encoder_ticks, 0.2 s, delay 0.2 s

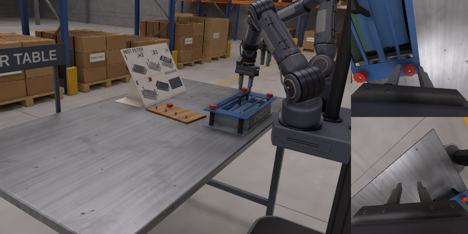R joints 10 10 -15 98 -18 65 -73, 390 -414 192, 0 0 -100, -82 57 0, 39. L joints -40 59 12 79 -28 61 -39, 400 -161 95, 1 1 -100, 97 -26 1, 42. Torso joints 540. Base. Camera -144 1409 491, 49 -81 -33, -85 -53 5
2161,2165,1879,3161,1849,2784,1218,39,1591,2717,2186,2952,1726,2744,1602,42,540,0,0,2048

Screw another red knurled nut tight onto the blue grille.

2160,2166,1879,3161,1849,2784,1218,39,1508,2710,2050,2948,1855,2720,2121,42,540,0,0,2048
